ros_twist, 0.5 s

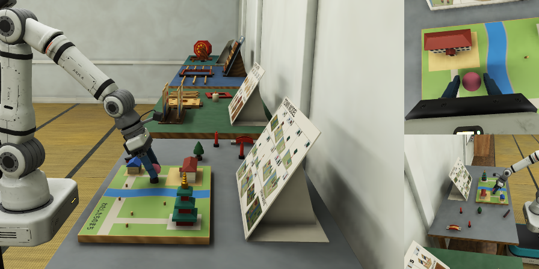R 495 -69 61, 43 0 -90, 0 -100 0, 55. Base. Camera 673 -1194 495, -3 96 -28, 100 3 0

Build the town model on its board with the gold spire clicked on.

twist: {linear: {x: 0.007, y: 0.019, z: 0.107}, angular: {x: 0.00, y: 0.00, z: 0.02}}
gripper: {position: 0.058}
cmd_vel: {linear: {x: 0.000, y: 0.000}, angular: {z: 0.000}}
